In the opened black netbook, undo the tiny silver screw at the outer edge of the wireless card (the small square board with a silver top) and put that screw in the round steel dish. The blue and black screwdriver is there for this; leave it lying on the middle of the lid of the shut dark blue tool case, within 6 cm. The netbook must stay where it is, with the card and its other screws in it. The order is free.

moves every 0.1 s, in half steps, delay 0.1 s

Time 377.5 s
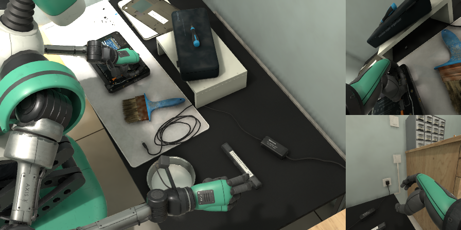C552 R523784423555557561583453470050t515515624i524579625m506579625r490541566l478539559e404747364 L444846569509599505416510447000t518460606i519448608m506456569r490459561l479460555e337779549

L499498499
L499496499
L499494499
L500492500t501496498i501504498
L500486500
L501482501
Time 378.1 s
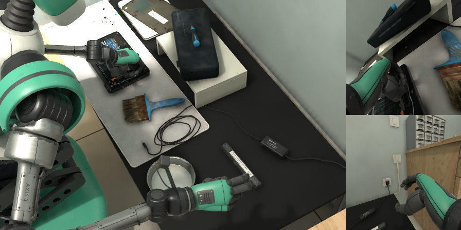C552 R523784423555557561583453470050t515515624i524579625m506579625r490541566l478539559e404747364 L444846568508600505416510447000t518460607i519449608m506456568r490459561l479460555e336778549

hold
hold
L499500499500500500500
hold
hold
hold
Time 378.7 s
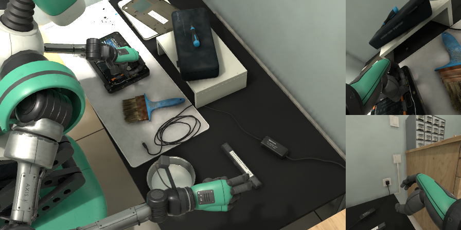C552 R523784423555557561583453470050t515515624i524579625m506579625r490541566l478539559e404747364 L444844568509599506416511447000t518460606i520449608m506456568r490459561l479460555e336778550

L501472493
L503440484
L506420476500502500500
L509420463500506500500
L518436441499514501500
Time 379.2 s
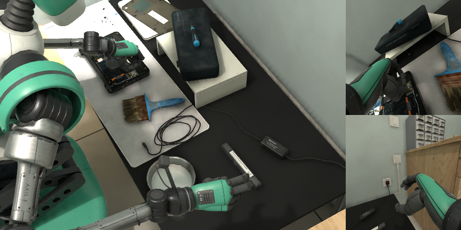C552 R523784423555557561583453470050t515515624i524579625m506579625r490541566l478539559e404747364 L445829563509599505415511448000t518460606i520449608m506456568r490459561l479460555e335777551

L524460422500522503500
L529480411500528503500e528512501
L530492406500530503500e534514501
L530496406500530503500
L530498406500530503500
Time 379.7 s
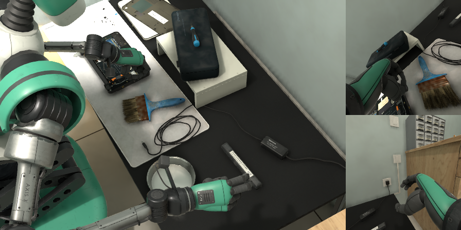C552 R523784423555557561583453470050t515515624i524579625m506579625r490541566l478539559e404747364 L452823540508600504405509470000t518460606i520449608m506456568r490459561l479460555e342781550

L530496406499530504500
L530498406499530504500
L532498408499530501500t500495497
L530498406499532501500
L530496406497532503500
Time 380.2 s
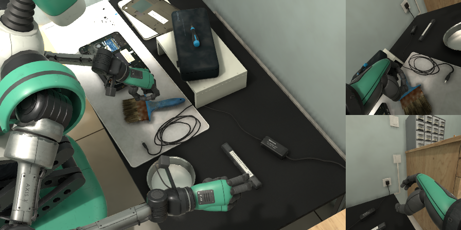C552 R523784423555557561583453470050t515515624i524579625m506579625r490541566l478539559e404747364 L461823515506600502400506498000t518460606i520449608m506456568r490459561l479460555e355785545

L530498406499530504500
L532498405500530503500
L530496406499530501500e561502477
L530496406497530503500e564500477
L530496406497530503500
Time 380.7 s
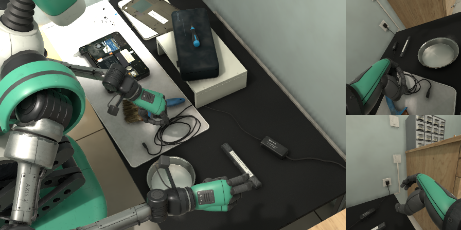C552 R523784423555557561583453470050t515515624i524579625m506579625r490541566l478539559e404747364 L469822490503600501403502526000t518460606i520449608m506456568r490459561l479460555e371787538

L530498406499530501500
L530500406499530501500
L529510408499528501500
L528522412499524501500e571478481
L523544429499516501500e568476499
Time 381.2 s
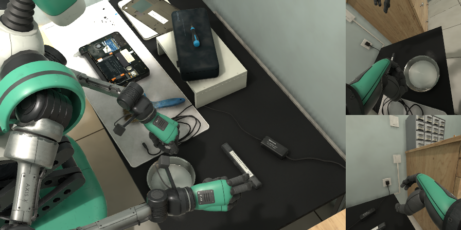C552 R523784423555557561583453470050t515515624i524579625m506579625r490541566l478539559e404747364 L476825465501600500413500550000t518460606i520449608m506456568r490459561l479460555e388784529

L516562452e554478506
L507570474e537484509
L504562490499500499500e529484515
L500552500e522486514
L499540501e518490510
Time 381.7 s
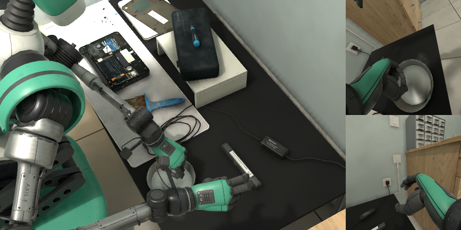C552 R523784423555557561583453470050t515515624i524579625m506579625r490541566l478539559e404747364 L479841458500600501415500553000t517460606i520449608m506456568r490459561l479460555e399779531

L499524501e510494507
L500508500
hold
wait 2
L500500500
L500504500e507496504
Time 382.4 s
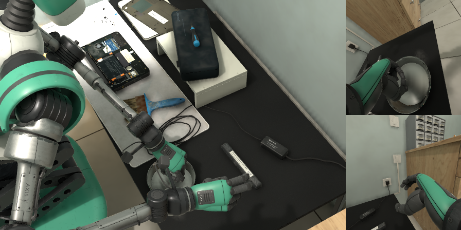C552 R523784423555557561583453470050t515515624i524579625m506579625r490541566l478539559e404747364 L478844458500600500415500553000t517460606i520449608m506456568r490459561l479460555e401778532

L500506500e510494507
L500506500e510494507
L500506500e509494505
L500506500e510492504
L500506500i500503499e510492504
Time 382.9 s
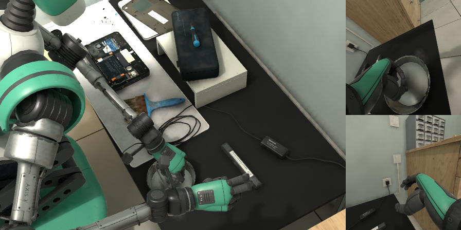C552 R523784423555557561583453470050t515515624i524579625m506579625r490541566l478539559e404747364 L479845458500600500415500553000t517460606i520449608m506456568r490459561l479460555e403776533

L500504500e510494504
L500506500e507496504
L500506500
L499506499
L499506499
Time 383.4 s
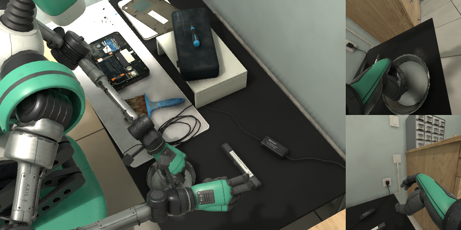C552 R523784423555557561583453470050t515515624i524579625m506579625r490541566l478539559e404747364 L479847458501600500415500553000t517460606i519449608m506456568r490459561l479460555e405775533

L500506500
L499500501
hold
hold
hold
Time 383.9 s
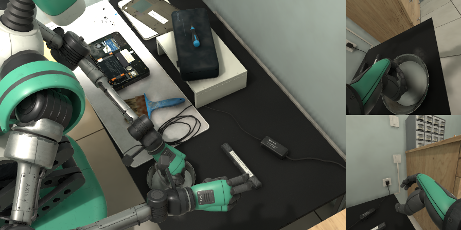C552 R523784423555557561583453470050t515515624i524579625m506579625r490541566l478539559e404747364 L478847458500600500415500553000t517460606i519449608m506456568r490459561l479460555e405776533

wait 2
Lt501496497i500502499
L500498500t500499499i500501500
Lt500501500i500499500
Lt500502500i500498500
Lt500503500i500497500
Lt500506500i499493500m500500502r500500502l500500501
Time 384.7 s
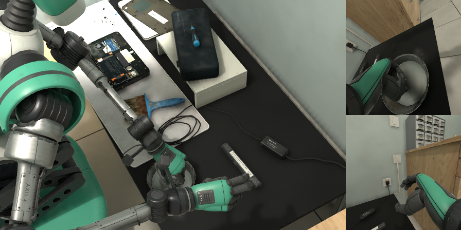C552 R523784423555557561583453470050t515515624i524579625m506579625r490541566l478539559e404747364 L478847458500600500415500553000t517462606i519447608m506456568r490459561l479460555e405775534

Lt500509501i498489500m500501503l500501502
Lt500506500m500501503l500501503
Lm500500502r500500502
Li500499500m500500502l500500502
Lr500500502
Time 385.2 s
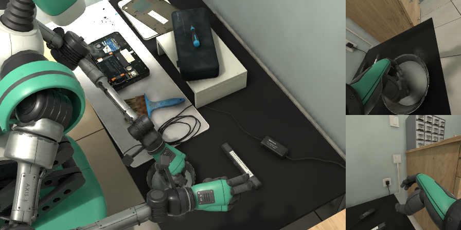C552 R523784423555557561583453470050t515515624i524579625m506579625r490541566l478539559e404747364 L478847458500600500415500553008t517470606i518436608m506457573r490459565l478461559e405775534

Lm500499502l500500501
L500498500r500500502
hold
hold
L500498500
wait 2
L500494500
L500470500t500506500i499494499
L500444503t500509500i499492499
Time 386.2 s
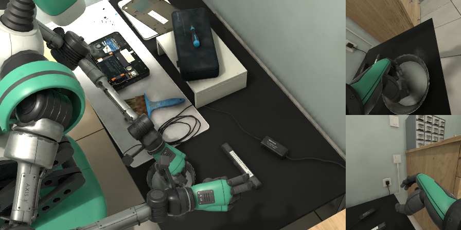C552 R523784423555557561583453470050t515515624i524579625m506579625r490541566l478539559e404747364 L478846458500600500415500553008t517470606i518436608m506456574r490459566l478461559e405775535

L496420510497496495500i499493500
L494408522495492490500
L490410532492488485500e475502555
L490422542490486481500e465504557
L488436543490486481500t499500500e459506549
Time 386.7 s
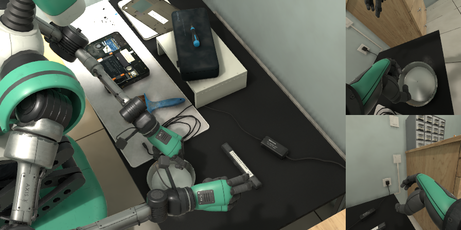C552 R523784423555557561583453470050t515515624i524579625m506579625r490541566l478539559e404747364 L477825463509599496412510547021t517478606i517428608m506456574r490459566l478461559e399776547

L489446536491486484500e460508536
L490458529492488485500e468506527
L493468523495492488500e474504520
L496482513497496495500
hold
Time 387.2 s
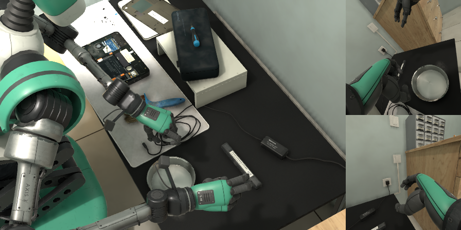C552 R523784423555557561583453470050t515515624i524579625m506579625r490541566l478539559e404747364 L476813471524597490410526536021t516478606i517428608m506456574r490459566l478461559e391777554

hold
hold
hold
L500498500
hold
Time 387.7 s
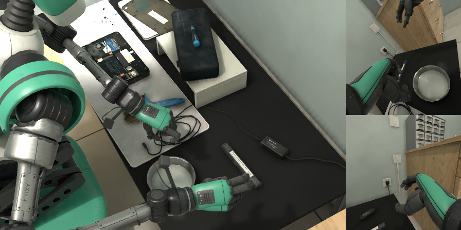C552 R523784423555557561583453470050t515515624i524579625m506579625r490541566l478539559e404747364 L476813471523597490410525536021t516478606i517428608m506456574r490459566l478461559e391777554

hold
hold
hold
hold
hold
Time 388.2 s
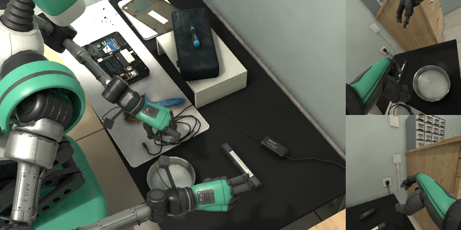C552 R523784423555557561583453470050t515515624i524579625m506579625r490541566l478539559e404747364 L476812471523597490410525536021t516478606i517428608m506456574r490459566l478461559e392777554

done
